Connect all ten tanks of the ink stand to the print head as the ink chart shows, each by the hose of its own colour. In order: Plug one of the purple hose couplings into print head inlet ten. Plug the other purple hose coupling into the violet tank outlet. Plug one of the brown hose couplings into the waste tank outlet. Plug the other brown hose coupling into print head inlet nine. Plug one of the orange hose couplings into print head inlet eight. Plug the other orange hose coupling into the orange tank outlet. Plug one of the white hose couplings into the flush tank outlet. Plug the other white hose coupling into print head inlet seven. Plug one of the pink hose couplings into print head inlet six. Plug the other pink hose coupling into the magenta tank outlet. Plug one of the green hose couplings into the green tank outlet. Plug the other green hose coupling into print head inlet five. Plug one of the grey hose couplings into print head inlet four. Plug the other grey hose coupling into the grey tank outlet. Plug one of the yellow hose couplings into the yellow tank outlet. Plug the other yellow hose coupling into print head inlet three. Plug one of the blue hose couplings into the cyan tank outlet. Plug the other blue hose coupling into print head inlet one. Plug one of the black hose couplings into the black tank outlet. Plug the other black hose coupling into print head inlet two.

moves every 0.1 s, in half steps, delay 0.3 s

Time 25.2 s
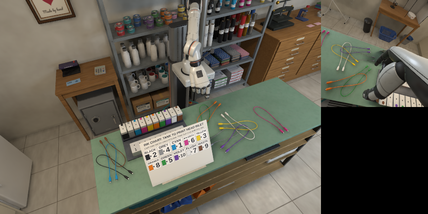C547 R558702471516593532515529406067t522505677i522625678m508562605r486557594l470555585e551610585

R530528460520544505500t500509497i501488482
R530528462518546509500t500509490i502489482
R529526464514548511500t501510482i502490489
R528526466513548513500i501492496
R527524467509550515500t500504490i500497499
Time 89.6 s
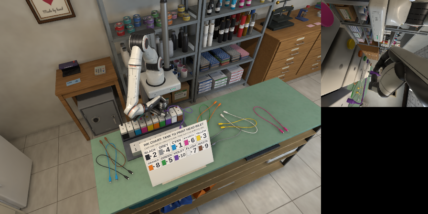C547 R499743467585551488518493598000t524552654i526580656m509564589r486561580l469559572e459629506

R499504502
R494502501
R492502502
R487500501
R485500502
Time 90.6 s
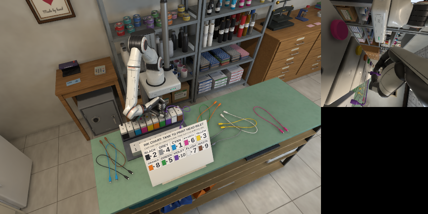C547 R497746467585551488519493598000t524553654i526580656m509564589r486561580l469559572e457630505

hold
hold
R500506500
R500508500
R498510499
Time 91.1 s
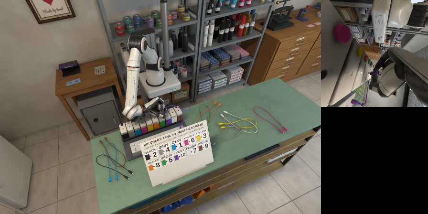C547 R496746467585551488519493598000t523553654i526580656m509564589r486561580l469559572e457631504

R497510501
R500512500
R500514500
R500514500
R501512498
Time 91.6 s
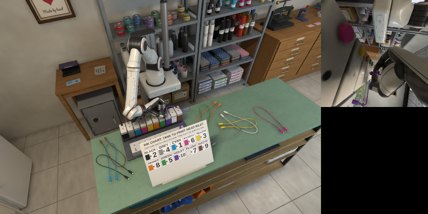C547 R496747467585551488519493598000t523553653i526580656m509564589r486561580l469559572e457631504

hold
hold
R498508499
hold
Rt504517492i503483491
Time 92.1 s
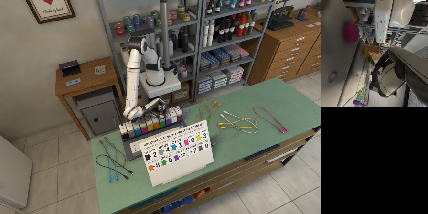C547 R497748467585552488519493598000t522553653i526580656m509564589r486561580l469559572e457632503

R498504499t501506498i501494498
R498498499t500499500i500501500
R498494499t501498500
R497492501t501498499i500501499
R491482504t500498499i500501499
R483470504t500494500i499505500m500499503r500499502l500499502
R482458506t501489501i499512500m500499508
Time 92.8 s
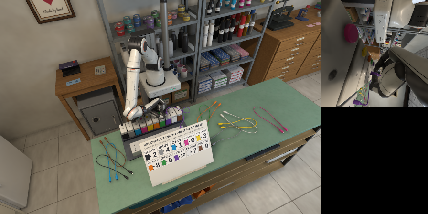C547 R496748467585552488518493598000t522551654i526582656m509564589r486561580l469559572e457632503

R485446505i499510500m500498512r500497508l501497507
R488426504i499506500m500498510r500498506l501498505
R489408503m499500508l502497505
R491398504m499501505r500500503l501498504
R493396503t501500500r500500503
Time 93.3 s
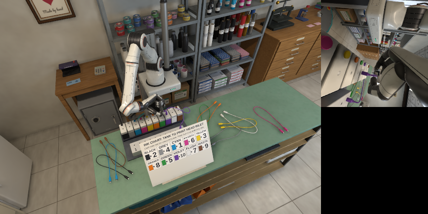C547 R492737467585552487519494598015t523541654i525593656m509562598r486558585l469557577e457627509

R498414503m500500502r500500503
R502436501r500500503l500501502
R503466499r500500503
Rr500500503l500501502
R502500501r500499502
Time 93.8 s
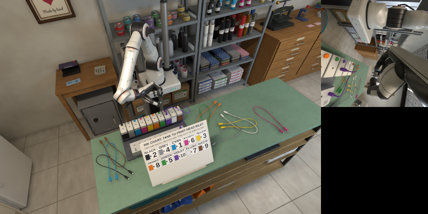C547 R490712468584552487519494598017t524540654i524594656m509562605r486558590l470554582e461618523

hold
B500499500
B500491500
B500476500
B500460499
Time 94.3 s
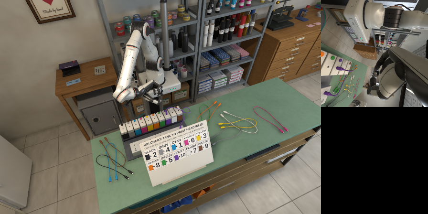C547 R490709468585551488518493598017t524540654i524594656m509561605r486557594l469555584e461618524

B500451499
B500448499
B500453499
B501463499
B501480500
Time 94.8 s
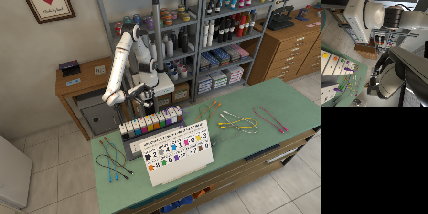C547 R473709461585551487519493598017t524540654i524594656m509561605r486557594l469555584e447618519

hold
R507498504
hold
hold
hold
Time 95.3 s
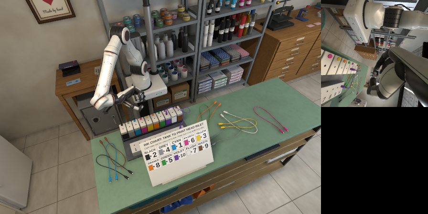C547 R461709456585551488518493598017t524540654i524594656m509561605r486557594l469555584e432618513

hold
hold
R479500492
R453500480500502504500
R431498471500508512500
R418496466502512520500
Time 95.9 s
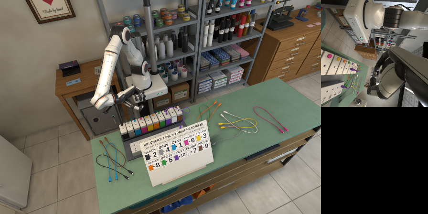C547 R461709456585551487519493598017t524540654i524594656m509561605r486557594l469555584e432618513

R404496457504514531500
R396496452505514541500
R392494450507514546500
R392492447509516550500
R394494446510520553500
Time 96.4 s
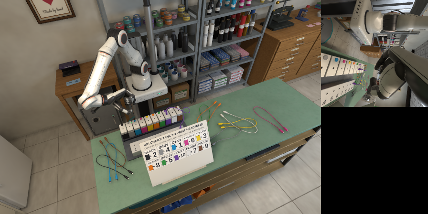C547 R441710447576563483526495596017t524540654i524594656m509561605r486557594l469555584e427621509

R396496447510522553500
R398500451511522551500
R400510449512524552500
R410538451516524550500
R424568455519522545500
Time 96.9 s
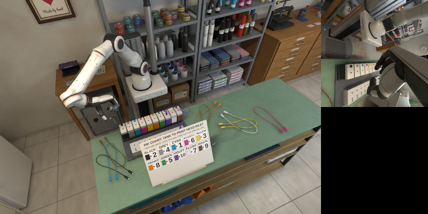C547 R411710433538591482541501591017t524540654i524594656m509561605r486557594l469555584e422626502

R453600466524516541500
R479618480529512537500
R495628490528508531500
R498628496524504526500
R498616503516502519500
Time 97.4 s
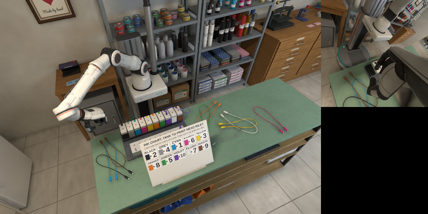C547 R387725422496600497557504582017t524540654i524594656m509561605r486557594l469555584e417641486

R493600507507500511500
R492580509502500504500
R493560507
R497532505
hold
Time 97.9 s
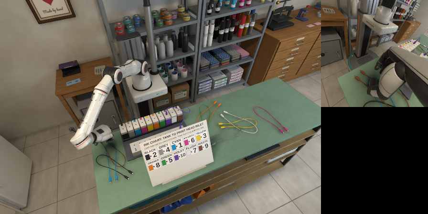C547 R384757422476595519560499580017t524540654i524594656m509561605r486557594l469555584e417661472

hold
hold
R484512511497512501500t500502500i500498500
R465524523497524501500t500505500i500496500
R456534529500530500500
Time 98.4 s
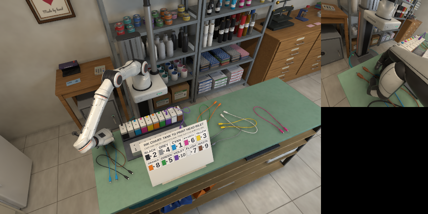C547 R382765423476595519560499580017t524540654i524594656m509561605r486557594l469555584e416665471

R461538525498526499500t500501499i500498499
R471536520497518501500t501507498i502492497m500500497r500501497l501501497
R484530514497512501500t500500501i500498501m500501500r499500500l501500500
R496520507t501503499i501495499m500500499r500500499l501500499
R497512501t499497502i499502502m500500502r500500502l500499502
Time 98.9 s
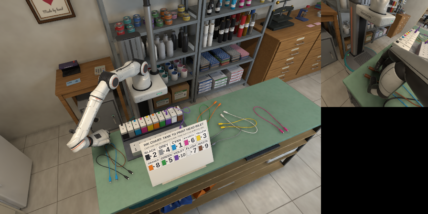C547 R375772428479595523574500567011t524544654i525591656m509561605r486557594l469555584e408670472

R489504491r500500501l500500501
R481500486
R478498486t500499500
R481498486
hold
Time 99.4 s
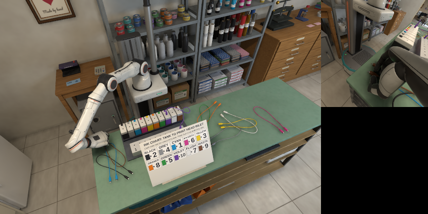C547 R372778428480595523578501563008t524545655i525588656m509561605r486557594l470555584e405674472

hold
R506500506
R511502512
R511504512
R507506507
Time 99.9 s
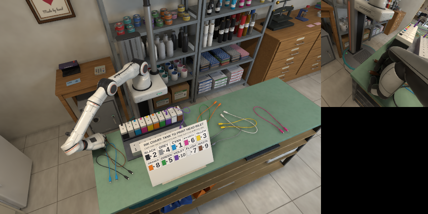C547 R368778425481595523578500563010t524544655i525589657m509561605r486557594l470555584e403681471

hold
hold
R501498503500500500500
hold
hold
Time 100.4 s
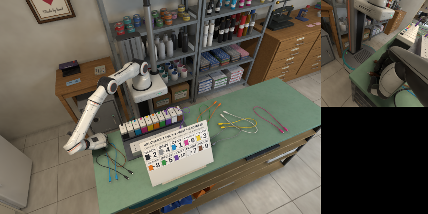C547 R370780427480595523578501563010t524544655i525589657m509561605r486557594l470555584e404679471

hold
Rt500503500i500497500
Rt500505500i500495500
Rt500505500i501495500
Ri501494500
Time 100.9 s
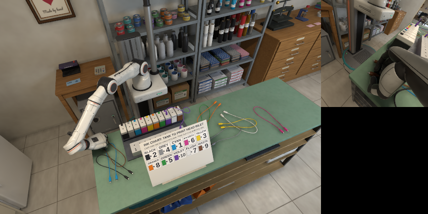C547 R369780427480595523578501563010t524544655i525589657m509561605r486557594l470555584e404679471

Rt500502500i501494500
Rt500502500i500494500
Rt500503500i500494499
Rt501503498i501495497r500500499
Rt502512493i503488492m500500496r500501496l500501497
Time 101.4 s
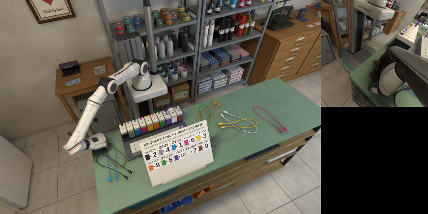C547 R369780427480595523578501563001t524550655i526582657m509561605r486557594l470555584e404679471

Rt503520489i504481487m500500495r500500496l501501496
Rt503522488i504479487r500500496
Rt502523488i503478487m500500495r500500496l501501496
Rm500500496r500500496
Ri504478487m500500496r500501496l501501497
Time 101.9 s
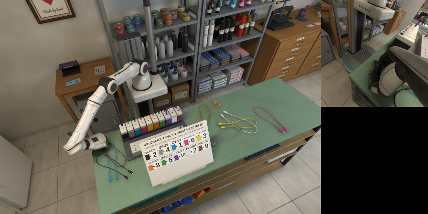C547 R369780427480595523578501563000t525551654i527579656m509561602r486558591l470556582e404679471

Rm500500496r500501496l500501497
hold
Rm500500496r500501496l500501497
Rm500501496r500501496l500501497
hold
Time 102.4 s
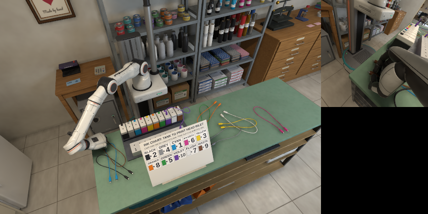C547 R369780427480595523578501563000t525552654i526578657m509561595r486558585l470558577e404679471

Ri505478486m500502498r499502498l500501498
hold
hold
hold
hold
hold
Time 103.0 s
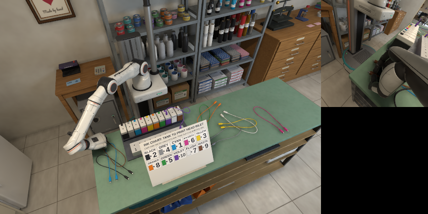C547 R369780427480595523578501563000t525552654i526578657m509564590r486560580l469560572e404679471

R502498504
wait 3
R502488501
R502476501
R501464503
R501458503
R501450506
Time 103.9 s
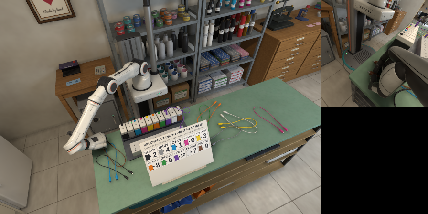C547 R370778427480595523578501563000t525552654i526578657m509564590r486560580l469560572e404678471

R500442507
R502432513
R501428517
R500424523498500499500
R499424528496500500500
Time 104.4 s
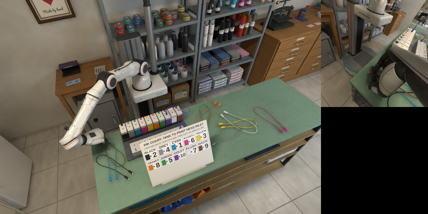C547 R369766428480595523577501563000t525552654i526578657m509564590r486560580l469560572e405670473

R499422532494502499500
R498422537490502496500
R499424539488500497500
R500424542485500498500
R501424540485502498500
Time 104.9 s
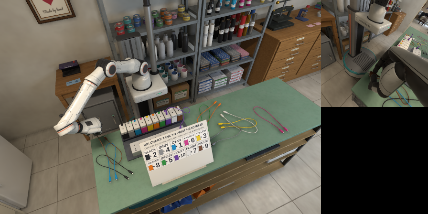C547 R369746434481597518577504563000t525552654i526578657m509564590r486560580l469560572e407653481

R499424539483502497500
R498424537483500497500
R501422533482500496500
R504420528482500496500
R505422526480500495500
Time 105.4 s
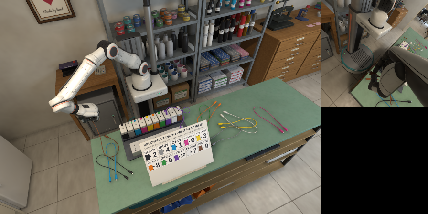C547 R369726443483598502578513562000t525552654i526578657m509564590r486560580l469560572e412632498

R505422522480500495500
R506420518479500496500
R506420513479500496500
R509420512477500495500
R508422510477502495500
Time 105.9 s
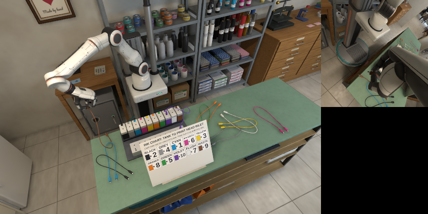C547 R369704448487597482578522559000t525552654i526578657m509564590r486560580l469560572e419620515

R508422505477500495500
R511422502476500497500t501521489i504480488m500501499r500501499
R510422499476500497500t501518490i504482489
R511424497477500495500t501520489
R510426495477500495500t501521488i504480487
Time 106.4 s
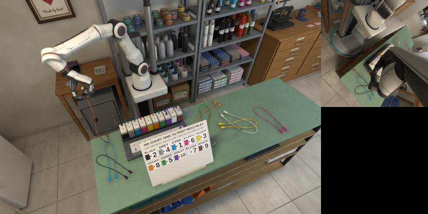C547 R371683449490591461579531553000t525552654i526578657m509564590r486560580l469560572e425615527

R511424493476500497500t502523487i505478486
R511424493476500497500
R512424491476500497500
R514426490476500497500
R514426485477500495500
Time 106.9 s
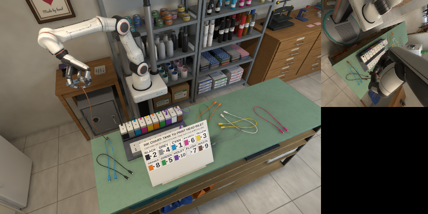C547 R374662446493581442581539545000t525552654i526578657m509565589r486561579l469560572e430612534

R514426485479498496500t501521488i504480487
R513428482479498496500t502523487i505478486
R513428482480500497500
R513430482482500498500t501521489i504480488
R514430481482500498500t502523487i505478486
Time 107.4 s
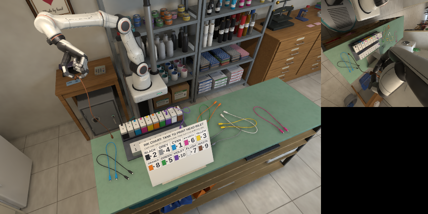C547 R378641442496568426582544536000t525552654i527578657m509565589r486561579l469560572e432611537

R514434481482500498500
R512438481485500498500
R509446485488500497500
R508456486491500499500
R507462488493500500500
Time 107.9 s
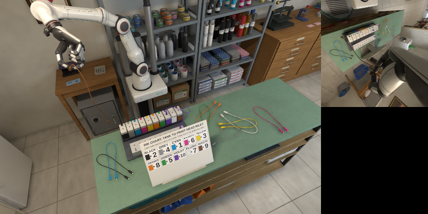C547 R381621436497556417583548529000t525552654i526578657m509565589r486561579l469560572e430612536

R508470491493500500500t501521488i504480487
R505484496t501522488i504479487
R502494501t501521488i504480487
Rt501517491i503483490m500500499
Rt500516491i502484491
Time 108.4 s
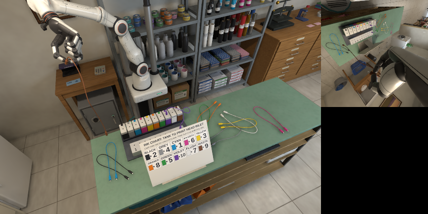C547 R383611432498551414583549526000t525552654i527578657m509565589r486561579l469560572e427613533

Rt501516491
Rm500500501
R503500499
hold
hold
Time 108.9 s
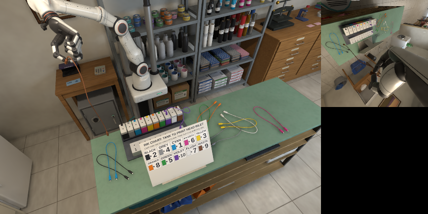C547 R383611433498550413583549526000t524552654i526578657m509565588r486561579l469560572e427613533

hold
hold
hold
hold
hold
